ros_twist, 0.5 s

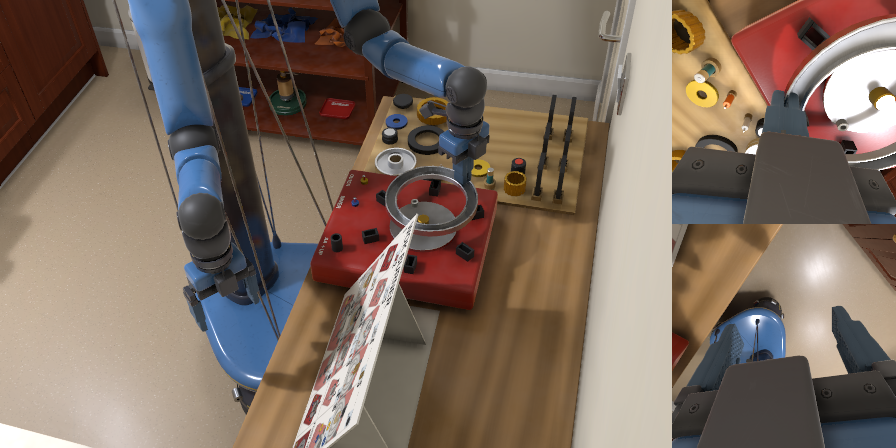R 403 -487 146, 4 -4 -100, -34 -94 2, 94. L 569 51 129, 0 1 -100, -24 -97 -1, 2. Base. Camera 1166 -1031 1259, -46 52 -71, 80 60 -8

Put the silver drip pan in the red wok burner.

right_twist: {linear: {x: 0.000, y: 0.000, z: 0.000}, angular: {x: 0.00, y: 0.00, z: 0.00}}
right_gripper: {position: 0.094}
left_twist: {linear: {x: 0.015, y: -0.061, z: -0.041}, angular: {x: 0.01, y: -0.01, z: -0.07}}
left_gripper: {position: 0.000}
cmd_vel: {linear: {x: 0.000, y: 0.000}, angular: {z: 0.000}}
